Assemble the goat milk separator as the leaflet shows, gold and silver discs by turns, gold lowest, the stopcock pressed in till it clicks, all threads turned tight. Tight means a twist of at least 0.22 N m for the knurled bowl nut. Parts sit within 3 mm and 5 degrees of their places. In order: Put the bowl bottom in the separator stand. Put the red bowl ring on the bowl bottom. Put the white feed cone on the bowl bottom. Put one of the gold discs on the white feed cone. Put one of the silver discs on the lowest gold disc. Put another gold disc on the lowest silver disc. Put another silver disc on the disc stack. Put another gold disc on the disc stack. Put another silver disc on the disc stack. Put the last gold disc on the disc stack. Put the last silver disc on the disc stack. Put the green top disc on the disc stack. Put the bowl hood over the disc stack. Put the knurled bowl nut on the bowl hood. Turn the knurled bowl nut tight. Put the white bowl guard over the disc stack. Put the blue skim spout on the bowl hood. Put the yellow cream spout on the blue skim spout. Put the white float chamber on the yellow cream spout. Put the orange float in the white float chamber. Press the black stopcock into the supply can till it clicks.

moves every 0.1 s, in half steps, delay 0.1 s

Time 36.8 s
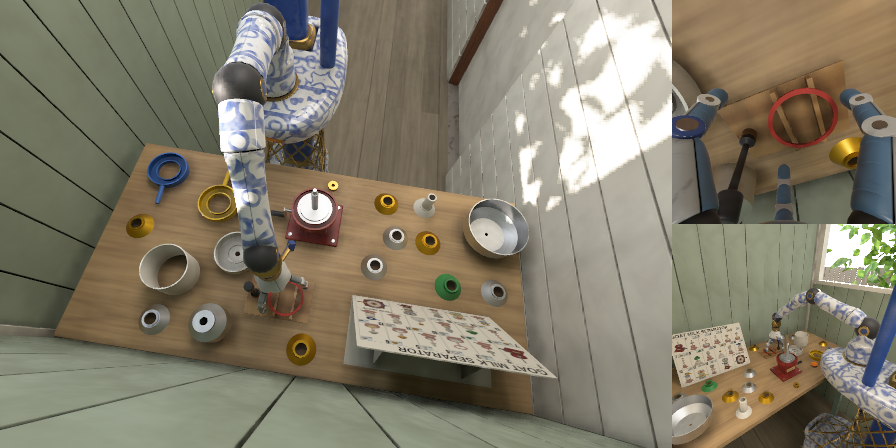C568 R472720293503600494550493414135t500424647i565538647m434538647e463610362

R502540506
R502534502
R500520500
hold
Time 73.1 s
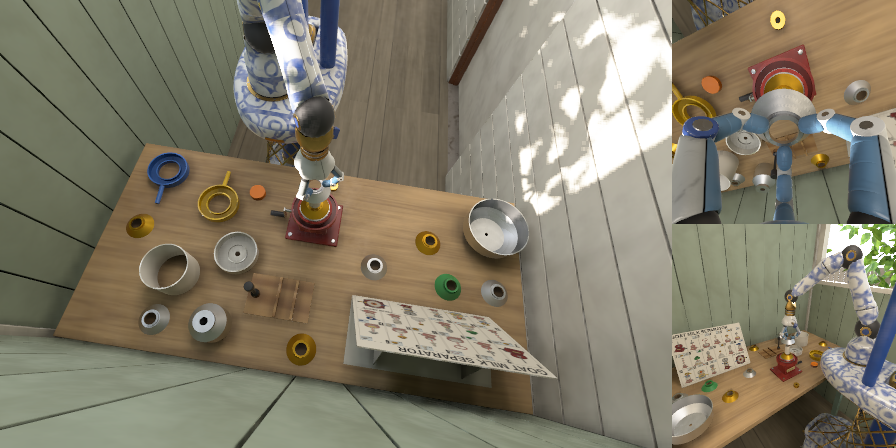C568 R498672348500600500550500413036t500473632i523513633m478513632e471560407

R500516502
R500534502
R500548500
R500554500t500506497i493495496
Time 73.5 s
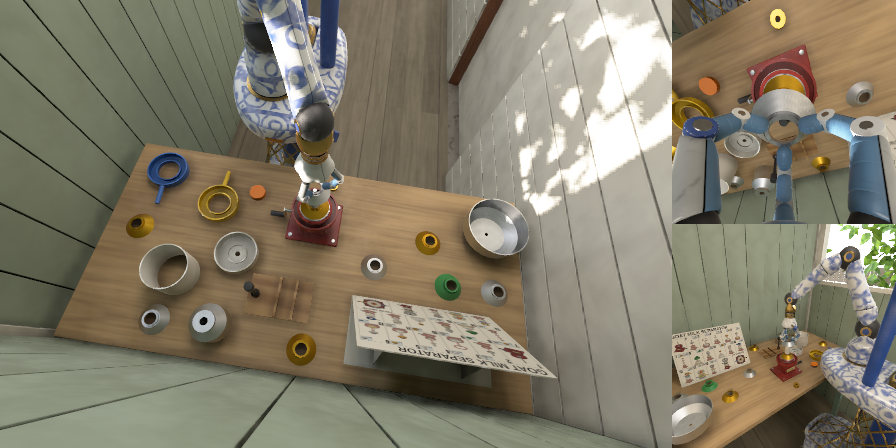C568 R498678348500600500550500413036t500473632i523513633m478513632e472562403

R500556500i492495495m508495495
R500556500t500507497i491494495m509495495
R500556502t500508496
R500556502
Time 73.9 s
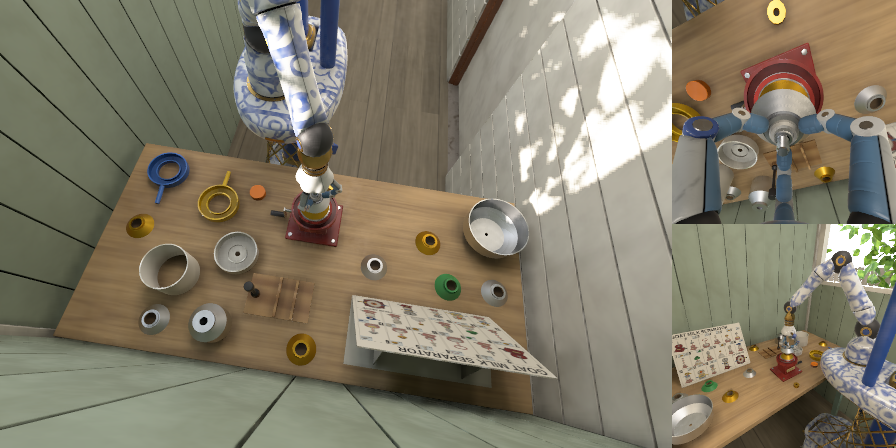C568 R498690349500600500550500413036t500473632i522513632m478513632e474566396

R500546500
R500534500
R500518500
Rt500505497i494495496m507496496
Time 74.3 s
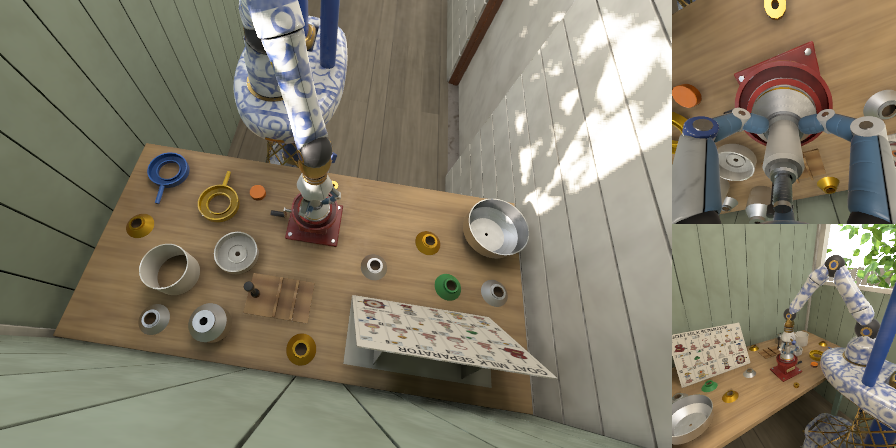C568 R498698349500600500550500414036t500473632i522513632m478513632e475570391

Rt500506497i493495496m508496496
Rt500507497i492494496m509495495
Rt500508497i491494495m510495495
hold
Rt500506498i493495497m507496497
Rt500502499i497498499m503499499
Rt500499500i501500500m499500500
Rt500498500i501501500m499501500
Rt500497500i502501500m498501500
Rt500497500i503502500m497502500
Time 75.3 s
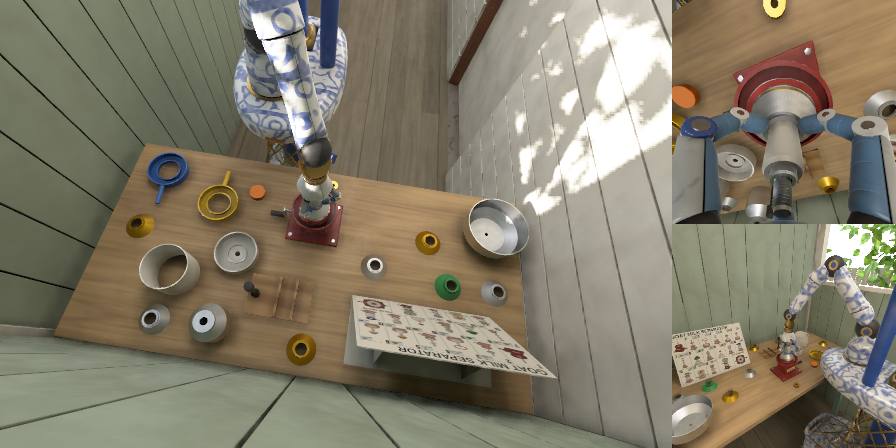C568 R498698348500600500550500413039t500471632i523513632m477513632e475570391

Rt500496501i504503501m496503501
hold
R500494500m497502501
R500472500
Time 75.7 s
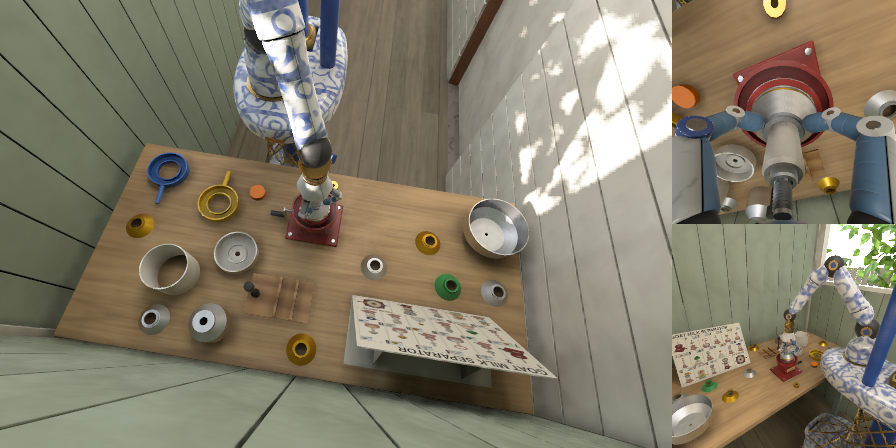C568 R498698348500600500550500413047t500468633i527516632m473516633e475570391

R500444500
R500414500
R494396500
R476394499
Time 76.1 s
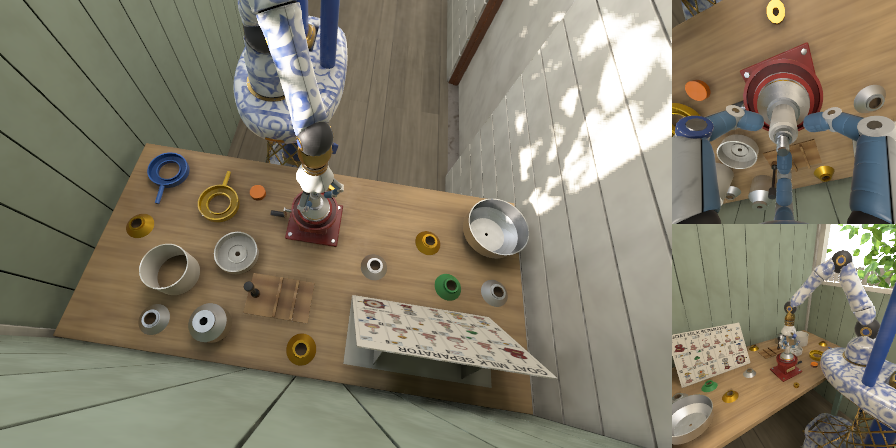C568 R497681348500600499550499413048t500467633i527516633m472516633e472562402

R452406498
R422438498
R398470497
R388498496
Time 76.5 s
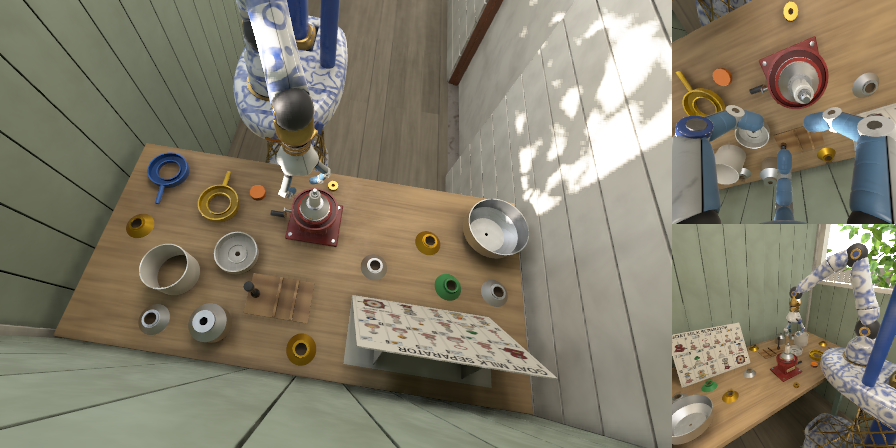C568 R483667348501600499550499414048t500467633i527516633m472517633e466557412

R386514496
R388528496
R390536495
R392542495
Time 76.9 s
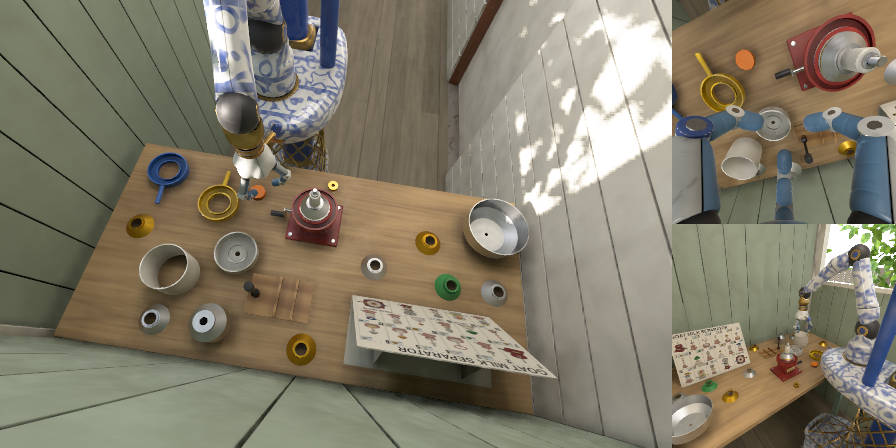C568 R459672347501600500550500414048t500467633i527516633m472517633e459558410

R394544497
R396546497
R396546497
R394546495
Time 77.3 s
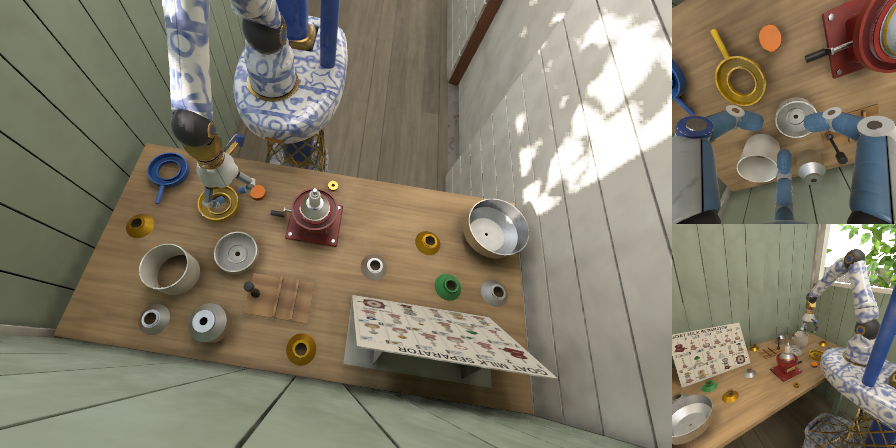C568 R437682347501600500550500414048t500467633i527516633m472517633e449563403

R394546495
R396546497
R396546497
R394548495
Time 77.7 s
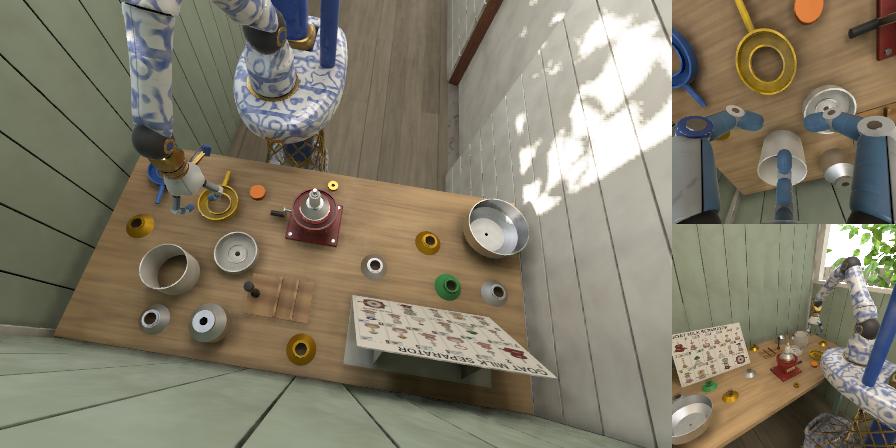C568 R414692346500600500550500414048t500467633i527516633m472517633e437570397

R394548495
R396546497
R396546497
R396546495
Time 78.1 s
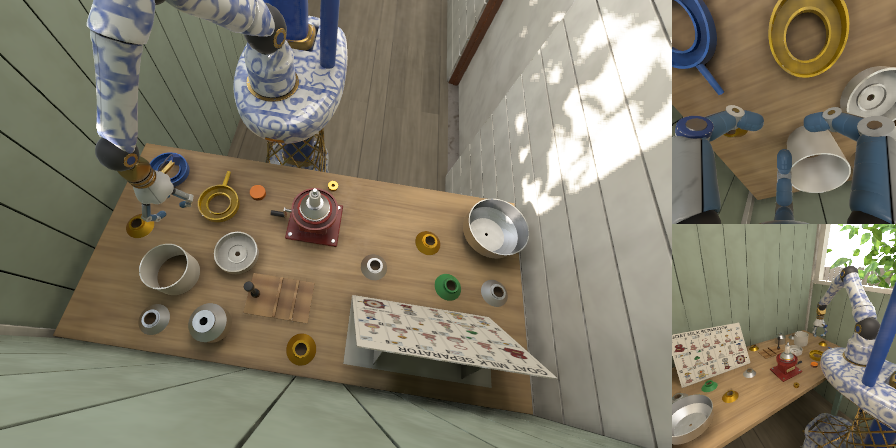C568 R392702345500600501550500414048t500467633i527516633m472517633e423582393

R396548495
R396548495
R398550495
R408558495
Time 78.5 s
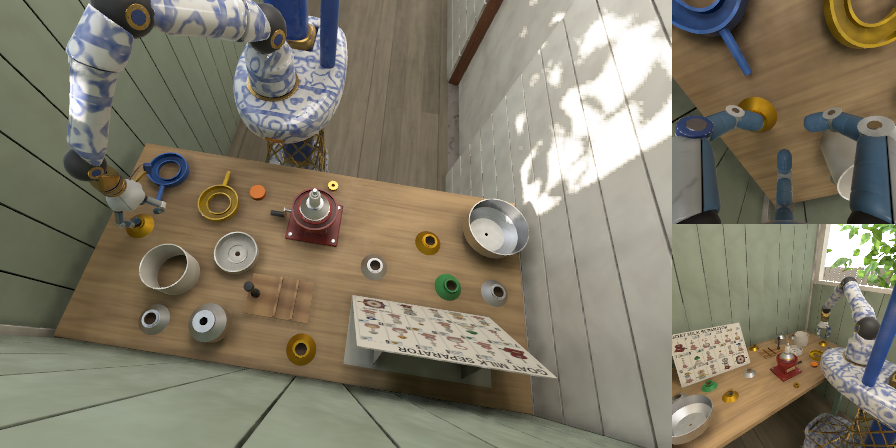C568 R370712345501600501550500414048t500467633i527516633m472517633e410597391

R422566496
R450562496
R476548499
R494526498
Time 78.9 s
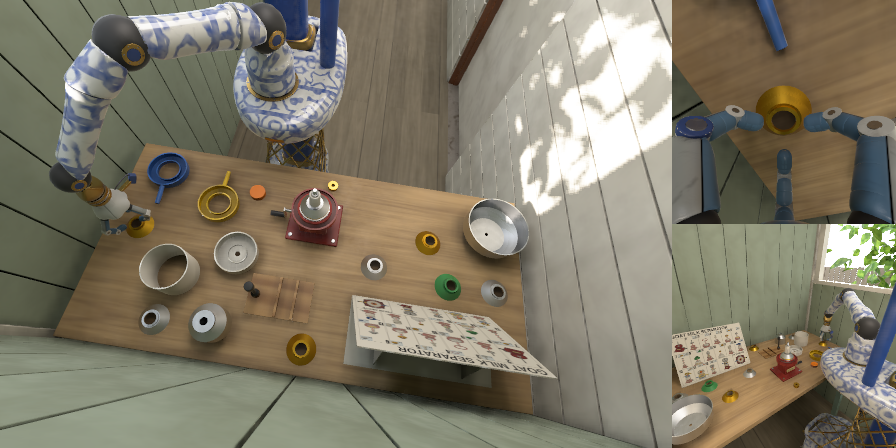C568 R358725345500600501550500414048t500467633i527516633m472517633e403612390

R500508498
hold
hold
hold
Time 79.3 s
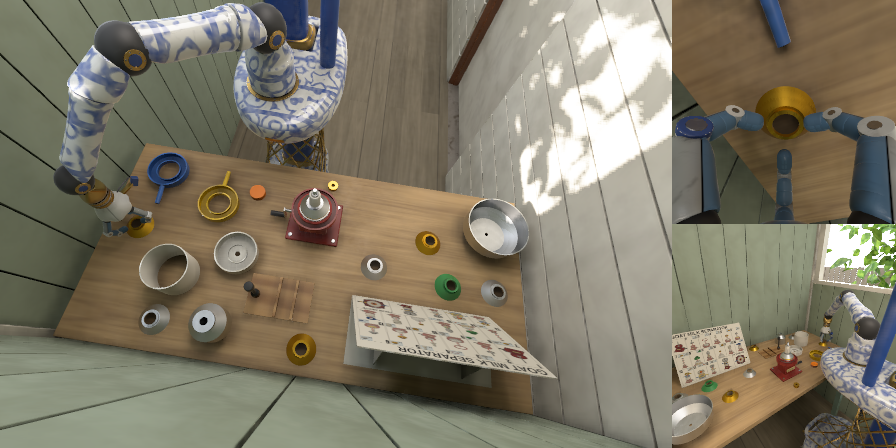C568 R358726344500600500550500414048t500467633i527516633m472517633e403613390

R502508498
R504516496
R504518496
R502516498
R500510500
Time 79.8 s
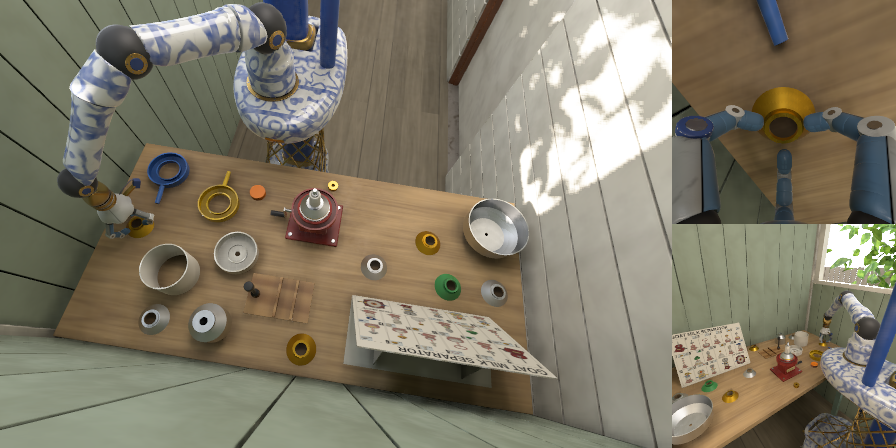C568 R359729344500600500550500414048t500467633i527516633m472517633e403615389

hold
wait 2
Rt500506500i495497500m505497500
Rt500511500i491495500m509494500
Rt500502499i498498499m502498499
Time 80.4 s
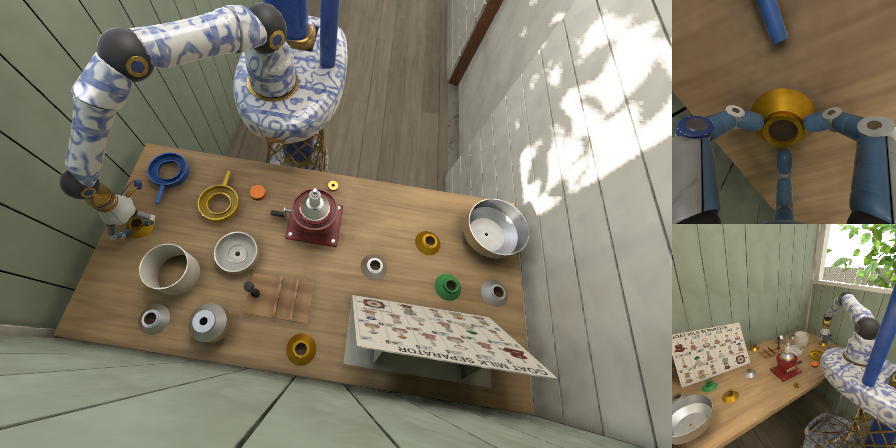C568 R359730344500600500550500414044t500470633i525515633m474515633e403615389

Rt500501497i496497497m503498497
Rt500499498
Rt500505499i494497498m506497498
hold
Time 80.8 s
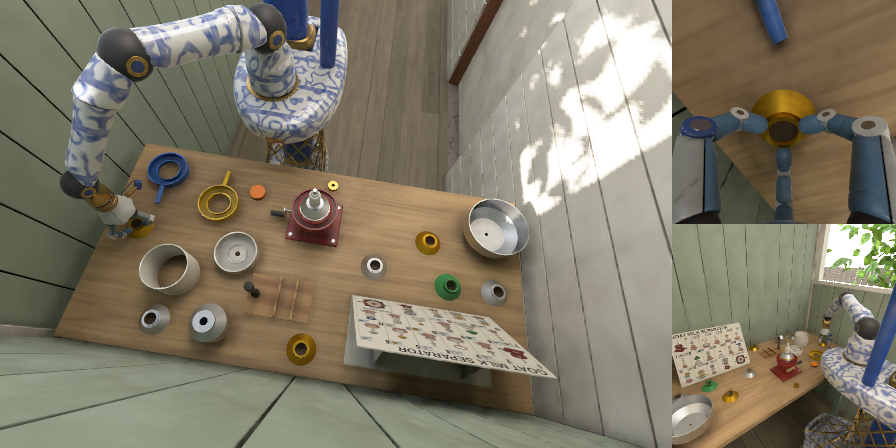C568 R359730344500600500550500414037t500472631i522513631m477513631e403615389

hold
hold
R500484500i495497498m505497498
R504464500
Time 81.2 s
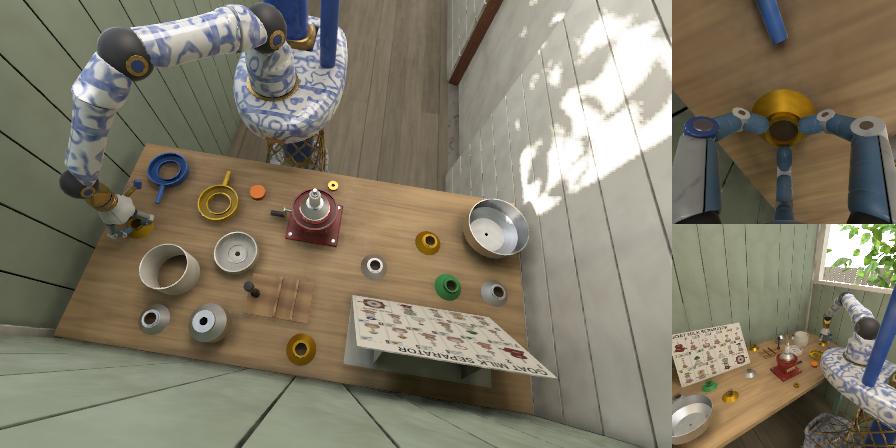C568 R359729344500600500550500413036t500473633i522513632m478513632e403614389

R522440501
R544428502t500505497i493496497m506496497
R570434503
R590448504t500506497i492496496m507495497
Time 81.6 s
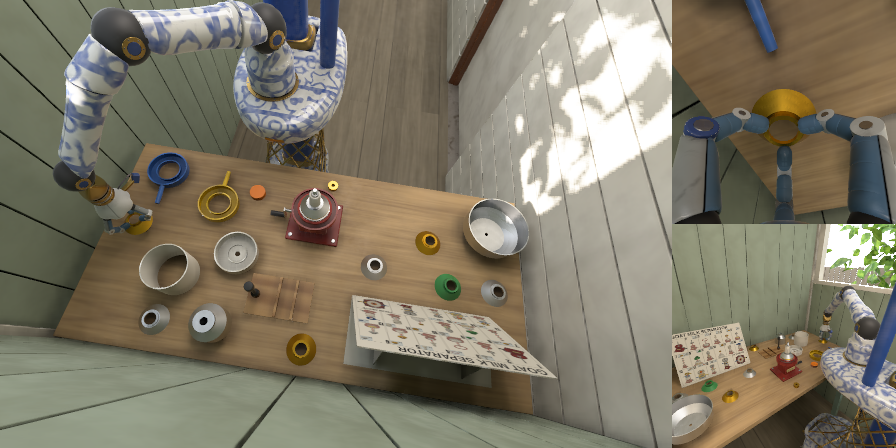C568 R365717344499600500550500413036t500473633i522513632m478513632e408600391

R600456503t500507497i491495495m508494496
R602458503
R602458503t500508496i489495494m509493494
R602458503
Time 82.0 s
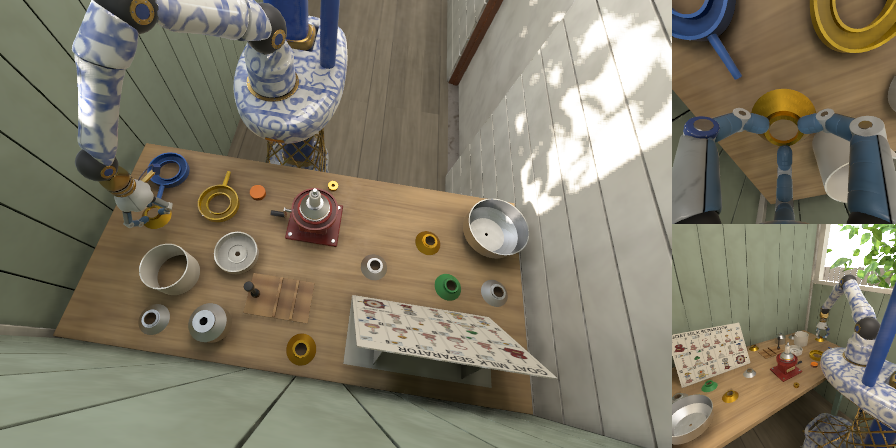C568 R385707345499600499550500413035t500474633i522512632m479513632e421585391

R602458505
R602458505
R604458505
R604458503
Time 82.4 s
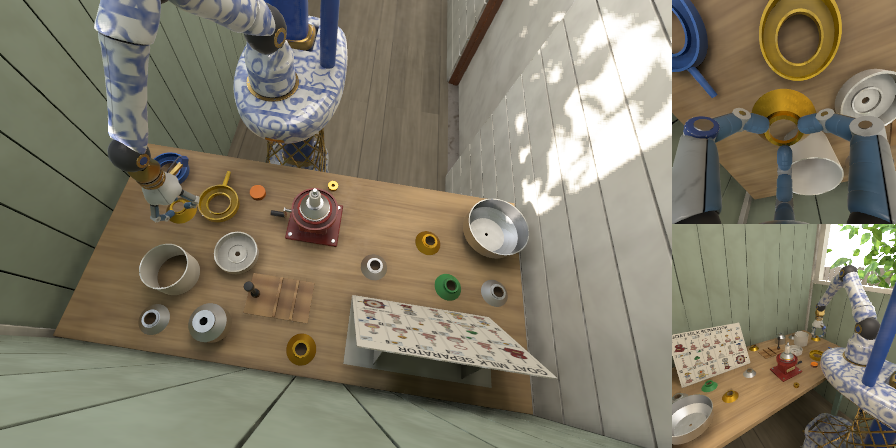C568 R407699345499600499550500413035t500474633i522512632m479513632e434574394

R602458503
R602460503
R602460503
R602458503
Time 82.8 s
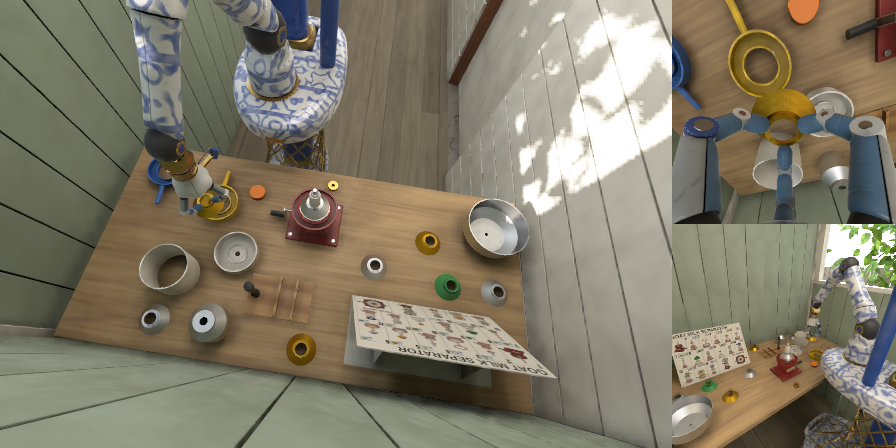C568 R429690346499600499550500413035t500474633i522512632m479513632e446566399

R600458503
R600458503i488496494
R602458503
R602460505
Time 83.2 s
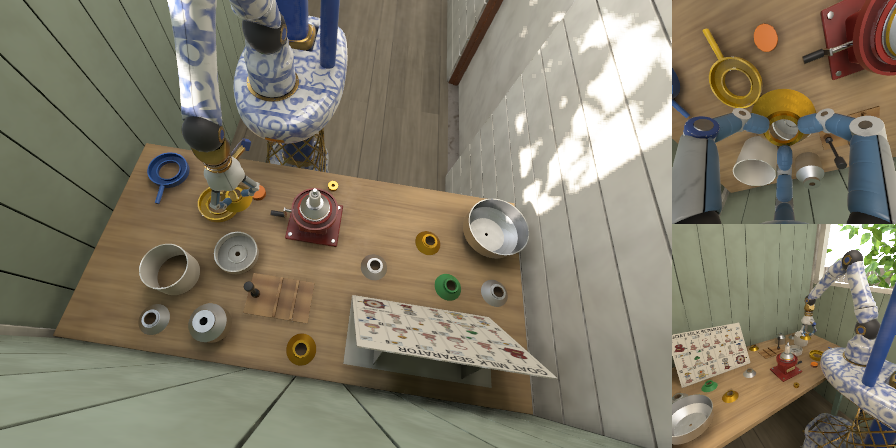C568 R450681347499600499550500413035t500474633i522512632m479513632e457561405

R602462505
R602464503
R604472503
R606482503
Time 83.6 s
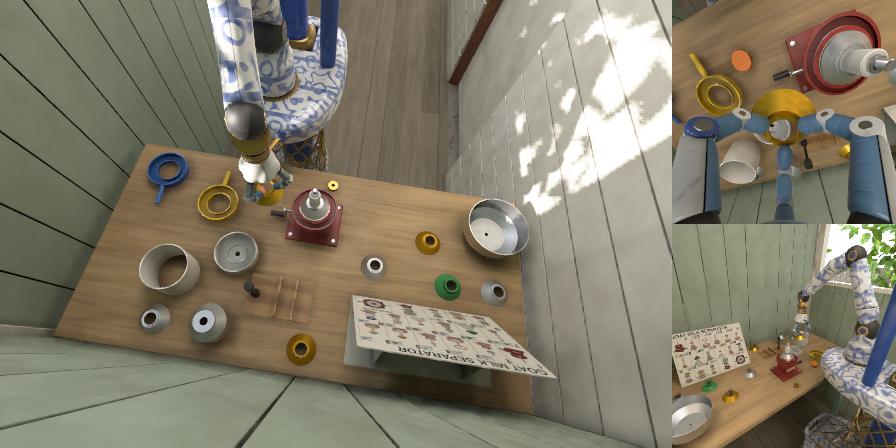C568 R472673347499600500550500413035t500474633i522512632m478513632e464558409

R604494505
R598500503
R576502502
R550502502m509492494
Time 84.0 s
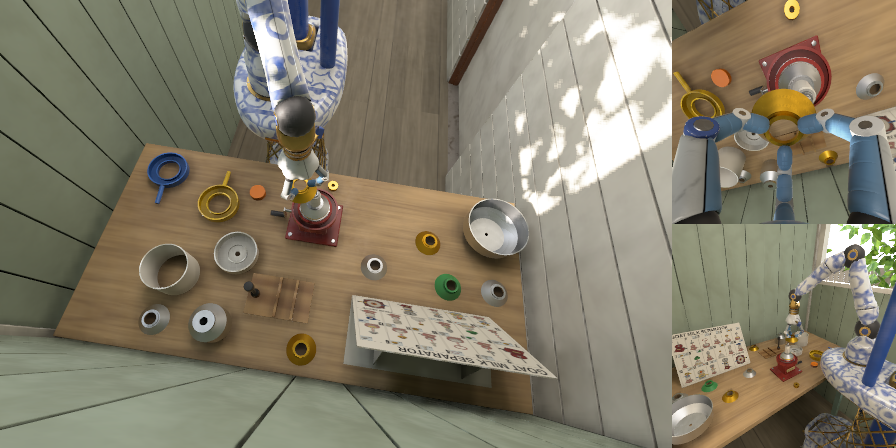C568 R493672348499600500550500413035t500474633i522512632m479513632e470559407

R524500503
R508500502
hold
hold
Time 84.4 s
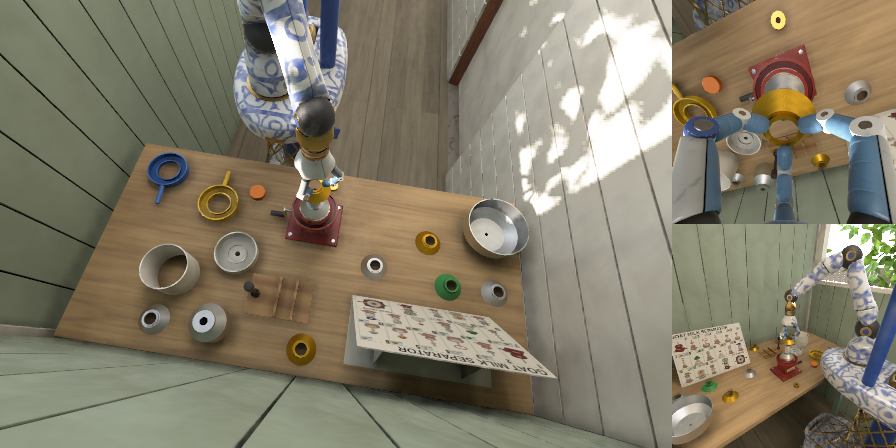C568 R498672348500600500550500413035t500474633i522512632m478513632e471560407

Ri487497493
hold
hold
R500518500
R500540500
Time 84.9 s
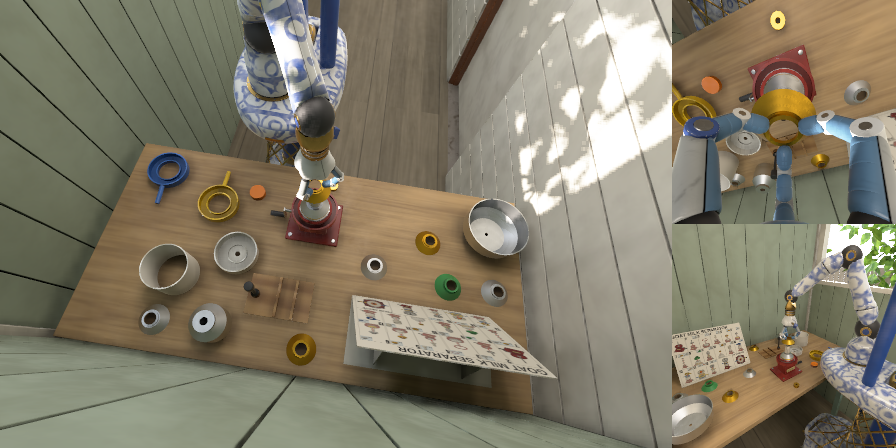C568 R498674349500600500550500413035t500474633i521514632m478513632e471560406

R500558500
R500564500i489495494m509492494
R500566500
R500566500
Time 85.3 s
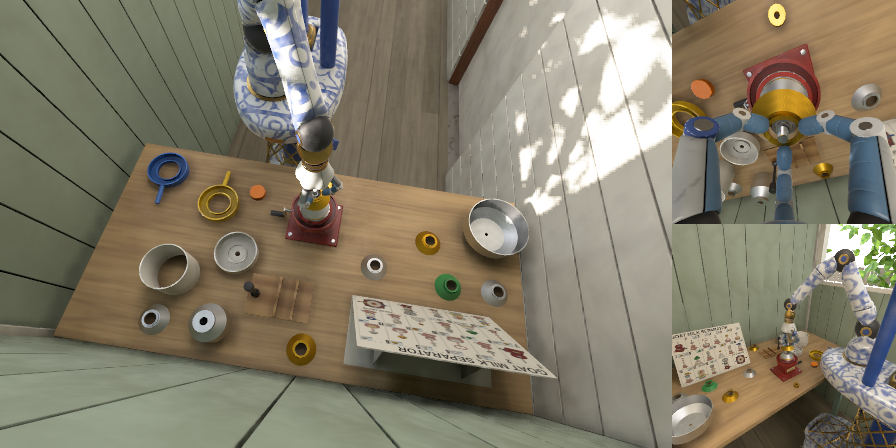C568 R498687348500600500550500414035t500474633i521514632m478513632e473565398

R500556500
R500544500
R500524502
hold
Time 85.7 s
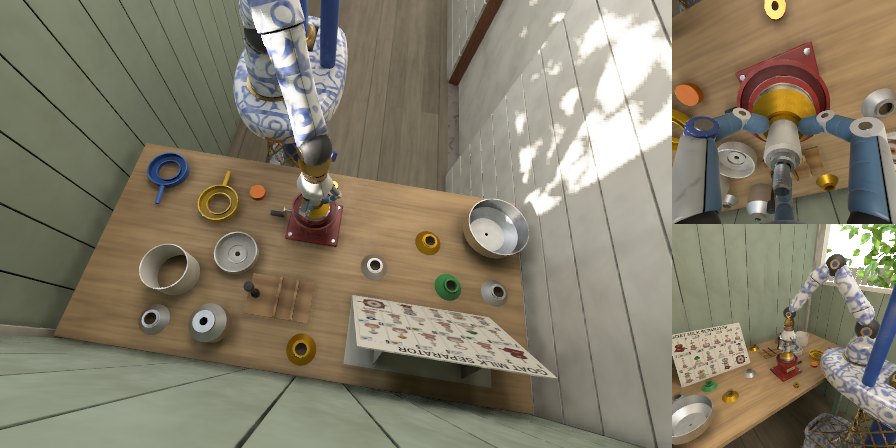C568 R498696348500600500550500414035t500474633i521514632m478513632e475569393

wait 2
Rt500506497i492495496m507494496
Rt500502499i497498499m503498499
Rt500499500i501500500m499500500
Rt500498500i501501500m499501500
Rt500497500i502502500m498501500
Rt500497500i503502500m497502500
Rt500495501i505503501m495503501
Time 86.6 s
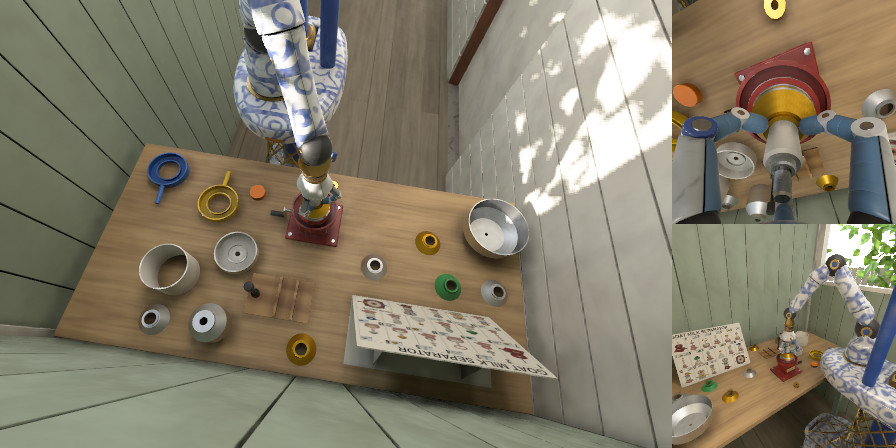C568 R498696349500600500550500414039t500471633i522515632m477514632e475569393

Rt500497501i505502501
R500496500i504501501
R500478500
R500454500
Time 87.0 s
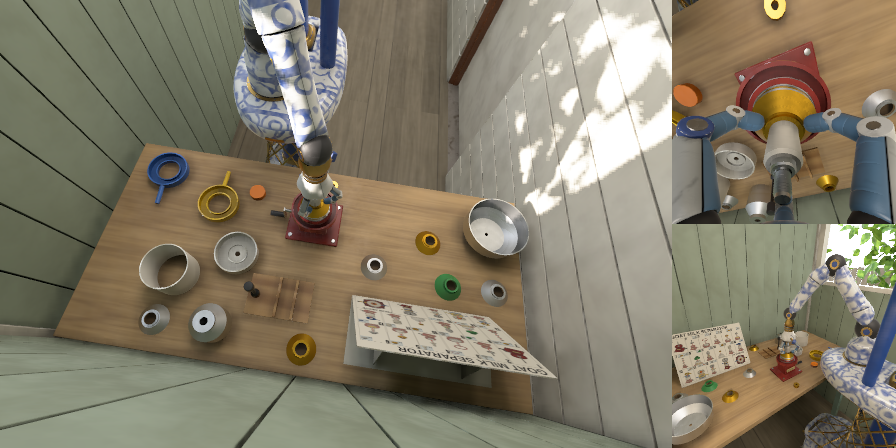C568 R498695349500600500550500413048t500468634i527517633m473516633e475568394

R500428500
R500416500
R500422500
R500438500
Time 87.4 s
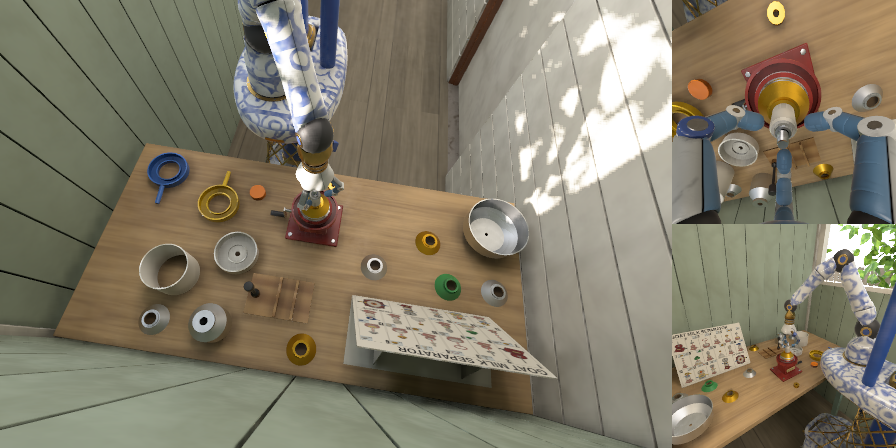C568 R498680348500600499550499413048t500468634i528517633m472516633e472562403

R500464500
hold
hold
hold
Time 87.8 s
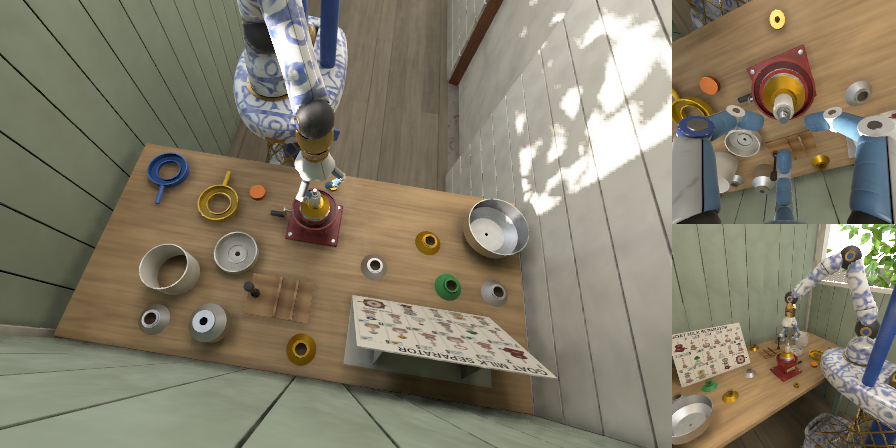C568 R498674348500600500550500413048t500468634i528517633m472516633e471560406

hold
B504498500
B511495500
B518492500
